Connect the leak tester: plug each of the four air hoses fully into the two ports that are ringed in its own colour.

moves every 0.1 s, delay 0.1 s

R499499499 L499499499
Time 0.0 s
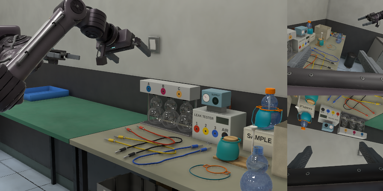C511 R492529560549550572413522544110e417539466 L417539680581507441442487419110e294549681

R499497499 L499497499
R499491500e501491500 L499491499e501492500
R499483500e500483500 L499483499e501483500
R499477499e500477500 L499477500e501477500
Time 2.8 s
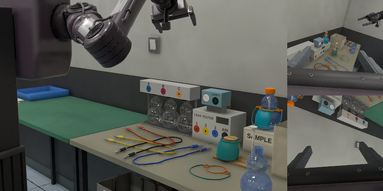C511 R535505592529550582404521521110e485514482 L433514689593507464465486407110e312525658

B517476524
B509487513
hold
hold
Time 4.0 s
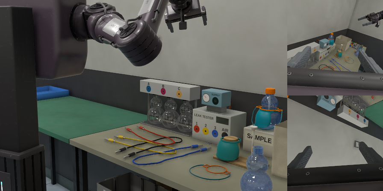C511 R541504599525550583404522516110e497514487 L434514691595507468469487406110e316525655

R499504504500503503460
R499510509500506506460
R500516513499508509460
R502520516499510511500
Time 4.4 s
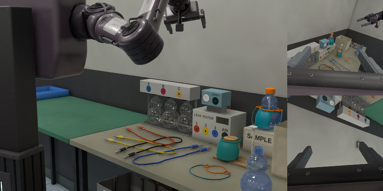C511 R541509602527553581404514524108e500512488 L434514691595507468469486406110e316525655

R503523519499512513460
R504524521499513513462
R505525522498513513500
R505526521498513513500
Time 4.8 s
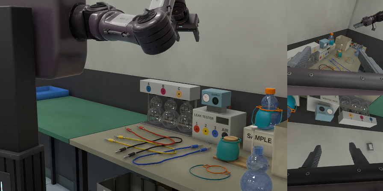C511 R543520612530560574409495541055e510506493 L434514691595507468469486406110e316525655

R503526521499513513500
R501526521499513513500
R500526521498513514500
R498526520498513514500
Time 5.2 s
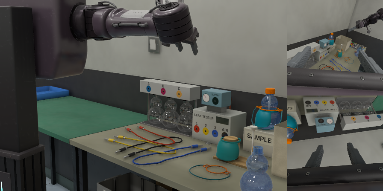C511 R544532622531568566422479558055e523501504 L434514691595507468469487406110e315525655

R497526520499513513500
R495525520499513513500
R493525520499513513500
R492525520499513513500
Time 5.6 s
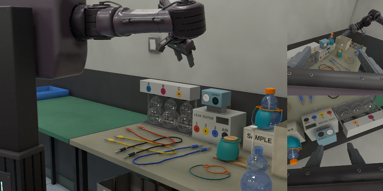C511 R543543631528576559441466573055e533499518 L434514691595507468469486406110e315525655

R490525519499513513500
R489525519499513514500
R488525520499513514500
R486525519499513513500
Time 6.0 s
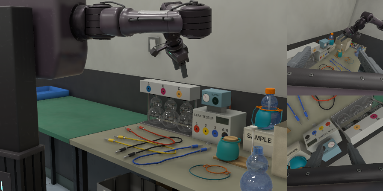C511 R538555641523582552464457583055e539501532 L434514691595507468469486406110e315525655

R485524519500513513500e509502531
R484524520500512514500
R484523520500512514500
R483524519500513513500
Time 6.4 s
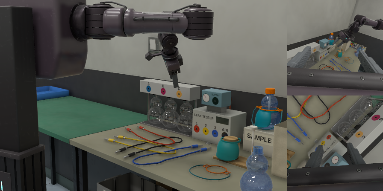C511 R532566650514587548490453588055e542502545 L434514691595507468469486406110e315525655

R482523520500513513500
R482523520500513514500
R482523520500513514500
R481523521501513513500
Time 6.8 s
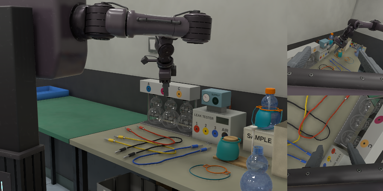C511 R524577659506589545518454587055e542507557 L434514691595507468469486406110e315525655

R481523521501512513500
R481523521501512514500
R482522522501513514500
R482522522501513513500
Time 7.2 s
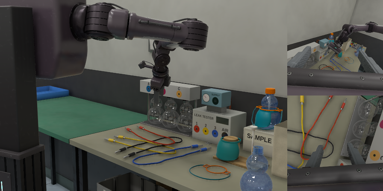C511 R516587669496589546544460581055e540513567 L434514691595507468469486406110e315525655

R483522523501513513500e493513522
R483522524501513513500
R484522524501513513500
R485522524501513514500
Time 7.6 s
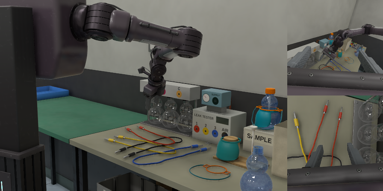C511 R508598680488587548566471569055e537520576 L434514691595507468469486406110e315525655

R487522524502513513500
R487522525502513513500
R488522525502513513500
R490522525502513513500
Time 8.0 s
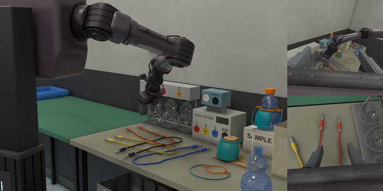C511 R503608692480582553583485554055e530529584 L434514691595507468469486406110e315525654

R492521522501512512500
R493519518501510510500
R495513513501507507500
R496509508501505505500
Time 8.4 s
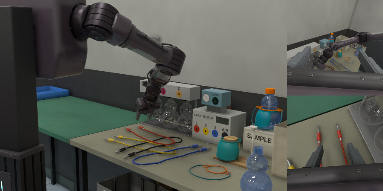C511 R499616701476579557591498541055e523536590 L434514692595507468469486406110e315525654

R498504503
R500501500500501501500
hold
hold
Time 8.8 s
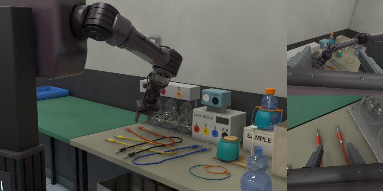C511 R499618702476578558592500538055e522537591 L434514691595507468469486406110e315525654

hold
hold
R500498498
R501497497
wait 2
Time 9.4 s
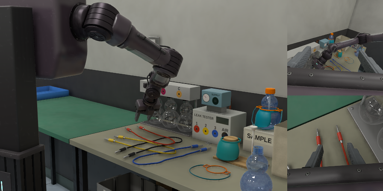C511 R499617701476578558592500538055e522537590 L434514691595507468469486406110e315525654

hold
R497509506500500500504
R494518514500499500500
R492523517
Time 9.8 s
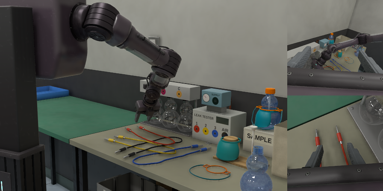C511 R498621705475578558592501539055e518538595 L434514691595507468469487406110e315525654

R494523518
R494521514
R495515510501500499500
R498507504
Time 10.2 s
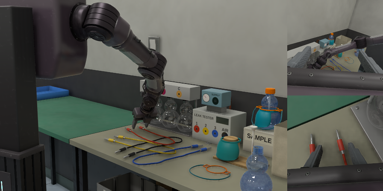C511 R495631712475578558592500539059e506541605 L434514692595507468469486406110e315525654

R500501500
R501499498500500500500
R500499498500500500460
R499499498500500500460
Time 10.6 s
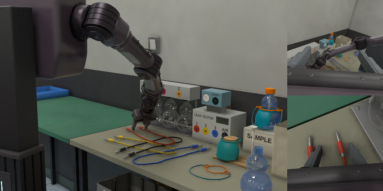C511 R495632712475578558592500540059e505541606 L434514691595507468469486406110e315525654

R499498498500500500460
hold
hold
R500499498500500500460
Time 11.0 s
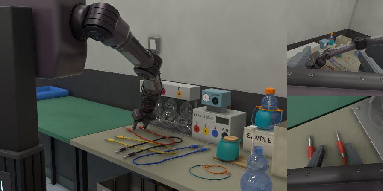C511 R495631712475578558592500540035e505541606 L434514691595507468469486406110e315525654

R500499498500500500465
hold
hold
hold
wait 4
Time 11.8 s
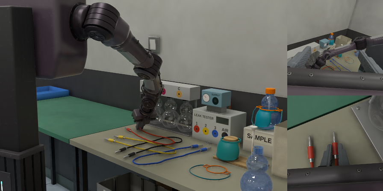C511 R495631713476578558592500540012e505541606 L434514691595507468469486406110e315525654

R500499496
hold
R500499497
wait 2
R500488498500502500500
